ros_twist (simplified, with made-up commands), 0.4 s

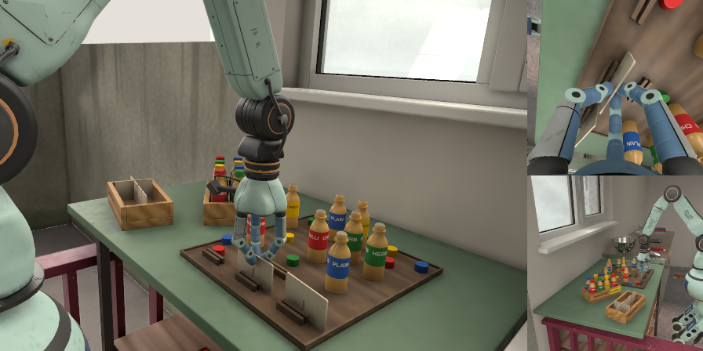R 373 -35 60, 1 0 -100, 99 -13 1, 3, tips 0 -11 147, 7 5 147, -8 5 146. Base. Camera -105 -475 382, 71 65 -26, 68 -73 6

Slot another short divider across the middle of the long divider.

twist: {linear: {x: 0.003, y: 0.020, z: 0.088}, angular: {x: 0.00, y: 0.00, z: 0.07}}
gripper: {position: 0.018}
thumb: {thumb_x: 0.000, thumb_y: 0.031, thumb_z: -0.021}
index: {index_x: -0.037, index_y: -0.021, index_z: -0.036}
middle: {middle_x: 0.037, middle_y: -0.021, middle_z: -0.035}
cmd_vel: {linear: {x: 0.000, y: 0.000}, angular: {z: 0.000}}
